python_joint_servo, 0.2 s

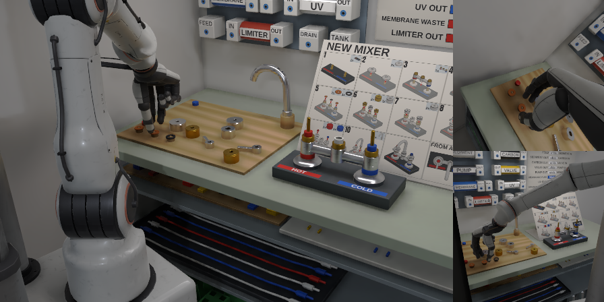R joints -45 -2 122 -15 26 5, 439 391 54, 2 2 -100, 77 64 2, 38, tips 21 37 176, 34 96 178, 9 96 178, -14 57 94, -30 56 85. Torso joints 387. Base. Camera -274 -738 587, 59 68 -43, 74 -67 -4
arm.servo_j([-0.783, -0.035, 2.124, -0.259, 0.448, 0.093])
arm.gripper.move(0.038)
arm.move_thumb(0.021, 0.037, 0.176)
arm.move_index(0.034, 0.096, 0.178)
arm.move_middle(0.009, 0.096, 0.178)
arm.move_ring(-0.014, 0.057, 0.094)
arm.move_little(-0.030, 0.056, 0.085)
torso.move(0.387)
base.move(0.000, 0.000, 0.000)

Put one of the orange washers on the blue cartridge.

arm.servo_j([-0.783, -0.020, 2.142, -0.262, 0.411, 0.115])
arm.move_little(-0.031, 0.056, 0.084)
